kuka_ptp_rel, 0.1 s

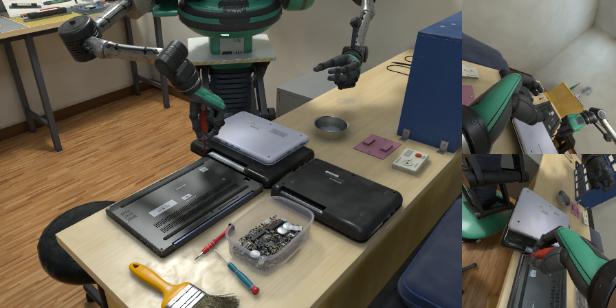R joints 67 47 -68 103 94 -78 -66, 436 -114 89, 11 -12 -99, -40 90 -16, 9, tips 16 33 124, 24 58 125, 6 56 124, -10 43 56, -22 42 51. L joints -66 59 31 137 41 22 95, 362 211 207, 37 -93 -2, -93 -36 -3, 42, tips 15 -18 124, 23 -75 126, 6 -75 125, -10 -40 66, -21 -39 60. Torso joints 229. Base. Camera 1373 -137 584, -85 8 -51, 11 99 -2

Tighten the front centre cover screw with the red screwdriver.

R: PTP_REL {A1 -0.32, A2 0.33, A3 0.06, A4 0.41, A5 -0.56, A6 0.87, A7 1.55}
R: GRIP(0.6)
L: GRIP(42.0)
